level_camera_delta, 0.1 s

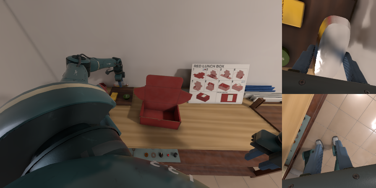R 405 395 102, -1 100 0, 67 1 -74, 27. L -174 461 694, 1 98 18, 2 -18 98, 57. Base. Head 49 40. Camera 1343, 0 64 77, 100 0 0

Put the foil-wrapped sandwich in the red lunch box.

R500500500 L501500499500500500498 B500500500
